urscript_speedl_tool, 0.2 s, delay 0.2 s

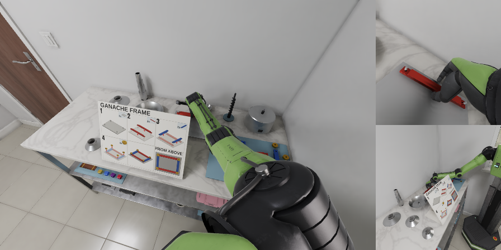R 32 652 681, -4 100 1, 25 0 97, 19, tips 15 23 125, 15 71 125, 6 44 72, -10 41 65. Base. Head -38 48. Camera 677, 0 74 67, 100 0 0

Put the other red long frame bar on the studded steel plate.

speedl(in_tool([0.000, 0.001, -0.032, 0.00, 0.00, 0.00]), a=5)
rq_move(205)
set_thumb([0.000, 0.000, 0.000])
set_index([0.000, 0.000, 0.000])
set_middle([0.000, 0.000, 0.000])
set_ring([0.000, 0.000, 0.000])
set_base([0.000, 0.000, 0.00])
set_head([0.00, 0.00])
